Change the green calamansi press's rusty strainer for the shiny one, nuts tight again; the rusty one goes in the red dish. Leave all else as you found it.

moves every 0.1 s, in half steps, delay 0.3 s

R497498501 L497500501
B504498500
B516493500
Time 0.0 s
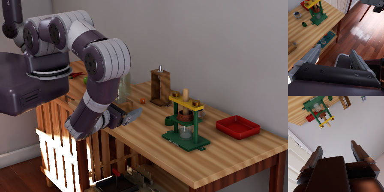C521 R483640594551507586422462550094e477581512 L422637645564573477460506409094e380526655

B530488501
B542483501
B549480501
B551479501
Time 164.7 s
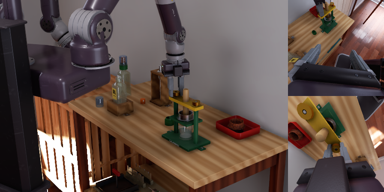C521 R526665667500600499400500492027e502546642 L451637665564574477460506408094e409526674

R498498499502524501500
hold
hold
R498498499500452500511
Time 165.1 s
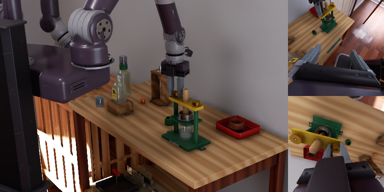C521 R526665667500600499413501549027e502546642 L451637665564573477460506408094e409526674

R498498499500406500500
R498498499500392500500
R496498498499390497500
R496498498499388497500
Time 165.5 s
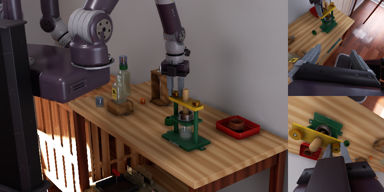C521 R526665667500600500404500527038e502546642 L451637665564574477460506408094e409526674

R498498499499388497500
R499498497499388497500
R499498497499390497500
R498498499499390497500
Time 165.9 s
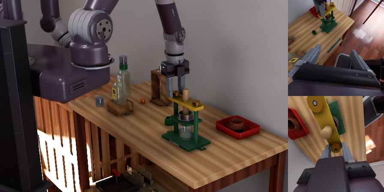C521 R526665667500600500415500448038e502546642 L451637665564574477460506408094e409526674

R498498499499390497500
R498498499497390497500
R498498499497386497500
R498498499498388499500
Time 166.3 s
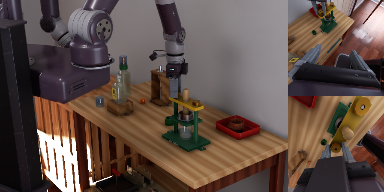C521 R526665667500600500472500404038e502546642 L451637665564574477460506408094e409526674

R498498499498388499500
R499498497499388497500
R499498497499390497500
R498498499499390497500
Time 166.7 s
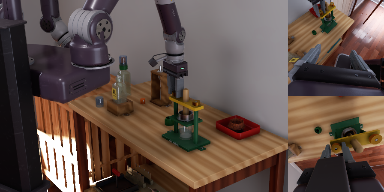C521 R526665667500600500561500421038e502546642 L451637665564574477460506408094e409526674

R498498499499390497500
R498498499497390497500
R498498499497390497500
R498498499499390497500
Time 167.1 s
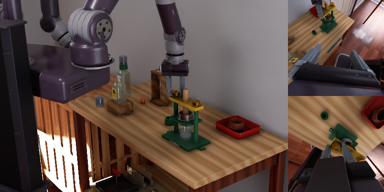C521 R526665667500600500600500492038e502546642 L451637665564574477460506408094e409526674

R498498499499390497500
R499498497499388497500
R498498499499390497500
R498498499499388497500
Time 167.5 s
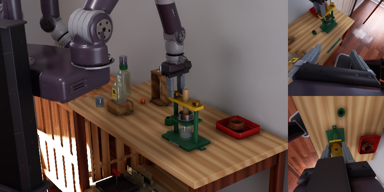C521 R526665667500600500573500568038e502546642 L451637665564574477460506408094e409526674

R498498499499390497500
R498498499499390497500
R498498499499396497500
R499498497499436497500
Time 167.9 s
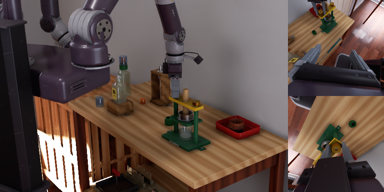C521 R526665667500600500509500600038e502546642 L451637665564574477460506408094e409526674

R499498497500478500500
hold
hold
R498498499502548501462
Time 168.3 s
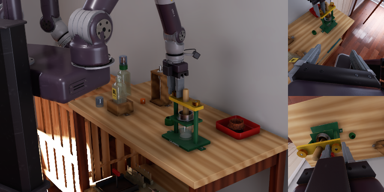C521 R526665667500600500442500582038e502546642 L451637665564574477460506408094e409526674

R498498499502594501500
R498498499501610503500
R498498499501610503500
R498498499503610503500
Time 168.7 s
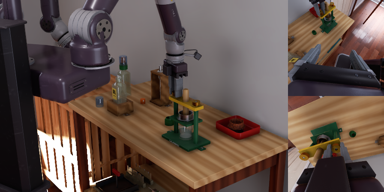C521 R526665667500600500463500593028e502546642 L451637665564574477460506408094e409526674

R498498499503610503500
R498498499503612503500
R499498497504612502500
R497498497504610502500
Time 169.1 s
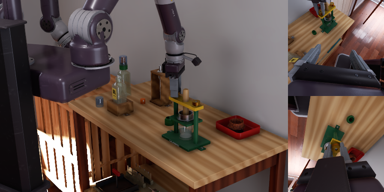C521 R526665667500600499543500590027e502546642 L451637665564574477460506408094e409526674

R497498497504610502500
R497498497504610502500
R497498497503612503500
R496498498503612503500
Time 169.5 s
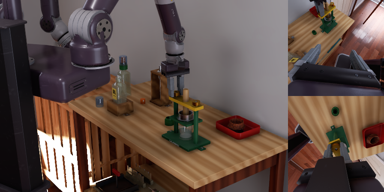C521 R526665667501600499596500529027e502546642 L451637665564574477460506408094e409526674

R496498498503612503500
R496498498503610503500
R496498498503612503500
R496498498505610504500
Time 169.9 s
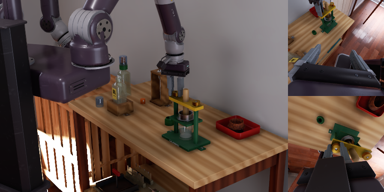C521 R526665667501600499585499448027e502546642 L451637665564574477460506408094e409526674

R496498498505612504500
R496498498505612503500
R496498498505612503500
R496498498505610503500
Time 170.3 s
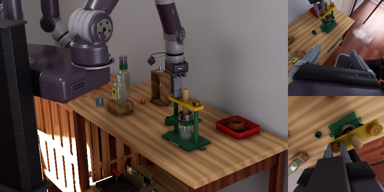C521 R526665667501600498529498404027e502546643 L451637665564574477460506408094e409526674

R496498498505612503500
R496498498504612502500
R496498498504610502500
R496498498504610502500
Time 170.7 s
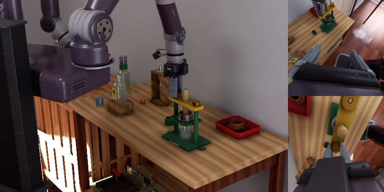C521 R526665667500600499440499420027e502546642 L451637665564574477460506408094e409526673

R496498498504610502500
R496498498504612502500
R496498498504604502500
R496498498504566502500
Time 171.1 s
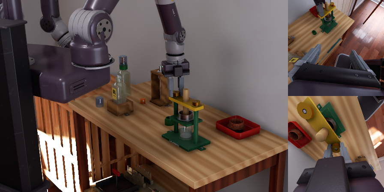C521 R526665667500600499402500480027e502546642 L451637665564574477460506408094e409526674

R496498498502524501500
hold
hold
R496498498500454500511
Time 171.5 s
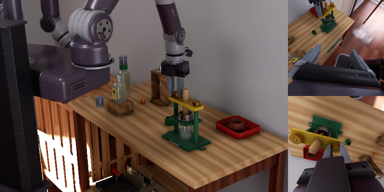C521 R526665667501600500413501549027e502546642 L451637665564574477460506408094e409526674

R496498498500408500500
R498498499498388499500
R500498500499388497500
R500498500499388497500
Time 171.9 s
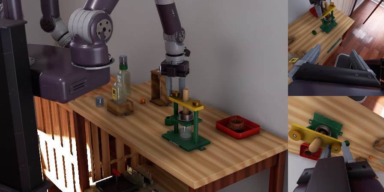C521 R526665667500600500407500538038e502546642 L451637665564574477460506408094e409526674

R499498497499390497500
R498498499499388497500
R498498499499388497500
R498498499499390497500
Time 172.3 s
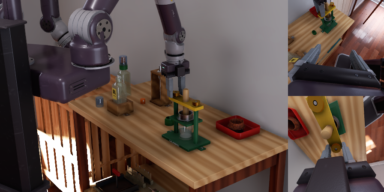C521 R526665667500600500415500448038e502546642 L451637665564574477460506408094e409526674

R498498499497390497500
R498498499497388497500
R498498499498390499500
R499498497498388499500
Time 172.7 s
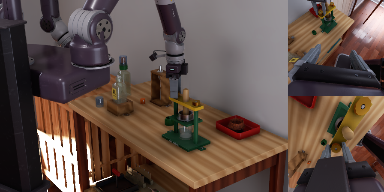C521 R526665667500600500482500402038e502546642 L451637665564574477460506408094e409526674

R499498497499388497500
R498498499499388497500
R498498499497390497500
R498498499497390497500
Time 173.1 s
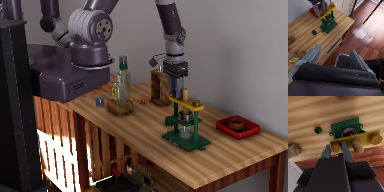C521 R526665667500600500561500421038e502547642 L451637665564574477460506408094e409526674

R498498499499390497500
R498498499499388497500
R499498497499388497500
R497498497499390497500
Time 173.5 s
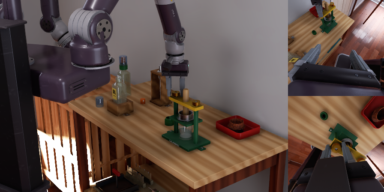C521 R526665667500600500598500481038e502547642 L451637665564574477460506408094e409526674

R498498499499390497500
R498498499499390497500
R498498499499388497500
R498498499499388497500
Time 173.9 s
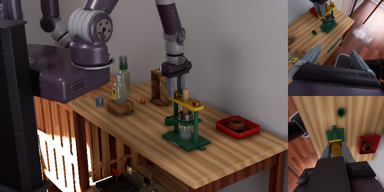C521 R526665667500600500573500568038e502546642 L451637665564574477460506408094e409526674

R498498499499390497500
R498498499499390497500
R498498499499396497500
R498498499499434497500
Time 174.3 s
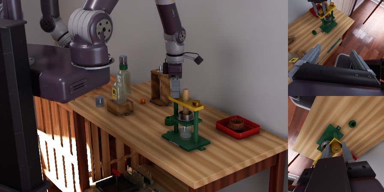C521 R526665667500600500499500600038e502546642 L451637665564574477460506408094e409526674

hold
hold
R497498497
R497498497500508500462
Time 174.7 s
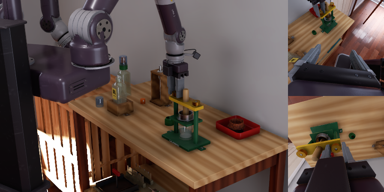C521 R526665667500600500442500581038e502547642 L451637665564574477460506408094e409526674

R498498499502546501500
R498498499502588501500
R498498499501608503500
R498498499503610503500
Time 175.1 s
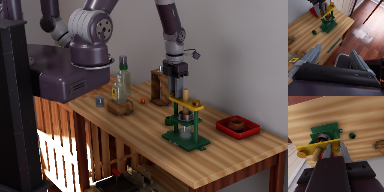C521 R526665667500600500444500583029e502546642 L451637665564574477460506408094e409526674

R499498497504612502500
R499498497504612502500
R499498497504612502500
R499498497504610502500
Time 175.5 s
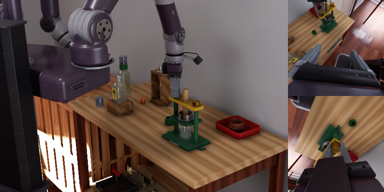C521 R526665667500600499523501597029e502547642 L451637665564574477460506408094e409526674

R499498497504610502500
R499498497504610502500
R497498497504612502500
R497498497503612503500
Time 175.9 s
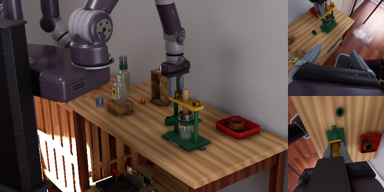C521 R526665667500600499588500547029e502547642 L451637665564574477460506408094e409526674

R497498497501612503500
R497498497501612503500
R497498497503610503500
R495498496503612503500
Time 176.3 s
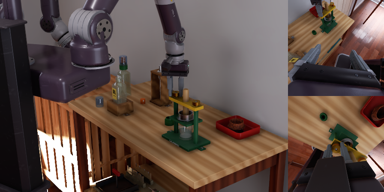C521 R526665667501600500594499467029e502546642 L451637665564574477460506408094e409526674

R495498496503612503500
R495498497503610503500
R495498497505610504500
R496498498505612504500
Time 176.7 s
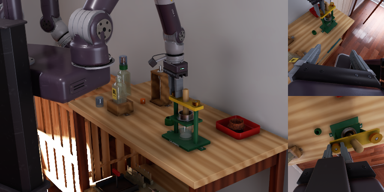C521 R526665667501600499538499408029e502547642 L451637665564574477460506408094e409526674

R496498498505612504500
R496498498504612502500
R496498498504610502500
R496498498504612502500
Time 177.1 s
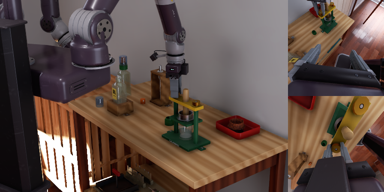C521 R526665667500600499458499409029e502547642 L451637665564574477460506408094e409526673

R496498498504612502500
R496498498502610501500
R498498499501612503500
R498498499503604503500
